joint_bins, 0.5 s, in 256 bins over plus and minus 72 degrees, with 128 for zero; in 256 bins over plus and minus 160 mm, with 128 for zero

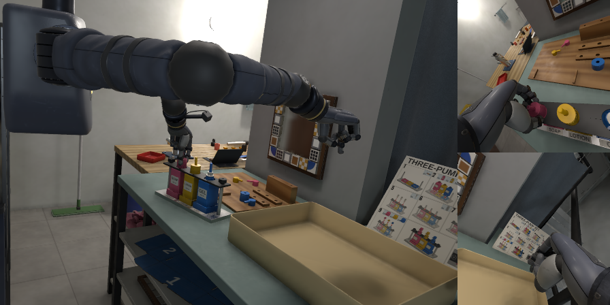R joints 92 62 -95 96 41 -41 60, 688 -332 296, 43 1 -90, 90 -1 43, 0, tips 21 44 80, 18 47 124, 6 44 75, -10 40 66, -22 39 60. L joints 97 21 -117 119 68 -99 156, 436 125 139, 0 0 -100, -55 -83 0, 28, tips 16 -25 125, 23 -68 125, 6 -68 125, -10 -40 66, -22 -39 59. Torso joints 788. Base. Camera 58 -1026 456, 42 88 -22, 91 -40 12

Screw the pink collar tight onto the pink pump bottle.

128 128 128 128 127 128 128 0 128 128 128 128 128 128 128 128 128 128 128 128 128 128 128 135 157 113 149 77 178 49 30 128 119 126 127 133 127 128 133 127 128 128 124 129 127 125 130 128 128 128
